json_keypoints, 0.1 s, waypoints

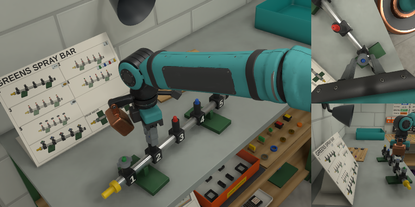R 520 176 125, 0 0 -100, -99 12 0, 43. Base. Camera -133 446 782, 72 -33 -61, -49 -87 -10
{"arm": {"points": [520.4, 175.9, 245.0, 551.4, 171.9, 125.0, 488.8, 179.4, 125.1]}, "base": [0.0, 0.0, 0.000]}

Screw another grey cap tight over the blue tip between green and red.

{"arm": {"points": [520.4, 175.9, 239.1, 549.2, 172.3, 119.1, 491.3, 179.2, 119.2]}, "base": [-0.1, 0.1, 0.000]}
